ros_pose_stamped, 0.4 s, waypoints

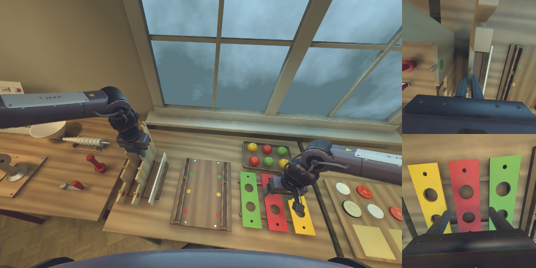R 348 -308 81, 0 0 -100, 10 99 0, 88. L 498 256 155, 0 0 -100, -12 -99 0, 9. Base. Head 0 50. Camera 133 -1 728, 64 0 -77, 0 -100 0
right_pose: {position: {x: 0.3483, y: -0.3083, z: 0.0809}, orientation: {x: -0.052, y: -0.999, z: 0.000, w: 0.002}}
right_gripper: {position: 0.0880}
left_pose: {position: {x: 0.4983, y: 0.2556, z: 0.1549}, orientation: {x: 0.998, y: -0.060, z: -0.001, w: 0.002}}
left_gripper: {position: 0.0087}
base: {forward: 0.0000, left: 0.0000, turn_left: 0.000}
head: {pan: 0.000, tilt: 0.873}

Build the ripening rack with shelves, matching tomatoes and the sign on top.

right_pose: {position: {x: 0.3484, y: -0.3083, z: 0.0809}, orientation: {x: -0.052, y: -0.999, z: -0.001, w: 0.002}}
left_pose: {position: {x: 0.4972, y: 0.2483, z: 0.1914}, orientation: {x: 0.998, y: -0.060, z: 0.000, w: 0.003}}
left_gripper: {position: 0.0000}
base: {forward: -0.0001, left: 0.0000, turn_left: 0.000}
head: {pan: 0.002, tilt: 0.873}
